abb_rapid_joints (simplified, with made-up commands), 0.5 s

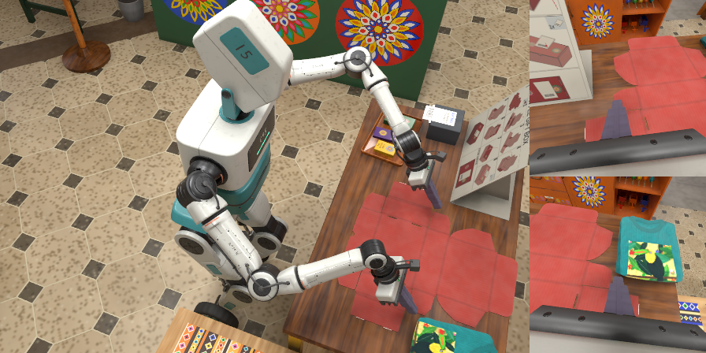R joints 55 24 -38 78 -148 83 28, 691 -234 889, 56 -1 -83, -2 -100 0, 0. L joints 105 25 -125 76 -96 39 59, 694 153 893, 56 -12 -82, -5 -99 11, 0. Torso joints 328. Base. Camera 544 -918 2233, -25 57 -78, 93 37 -2
T_ROB_R: MoveAbsJ [55.1,24.4,-37.8,77.9,-148.5,82.9,28.4], v10, fine, tool0;
T_ROB_R: g_MoveTo 0.0;
T_ROB_L: MoveAbsJ [105.1,25.1,-125.1,76.3,-96.0,38.8,59.2], v10, fine, tool0;
T_ROB_L: g_MoveTo 0.0;
Set_torso [327.8];
Set_base [0.0,0.0,0.0];

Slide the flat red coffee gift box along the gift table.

T_ROB_R: MoveAbsJ [55.1,24.5,-37.8,77.9,-148.4,82.8,28.4], v10, fine, tool0;
T_ROB_L: MoveAbsJ [104.0,24.1,-124.0,74.4,-100.6,44.7,59.3], v60, fine, tool0;
T_ROB_L: g_MoveTo 0.1;
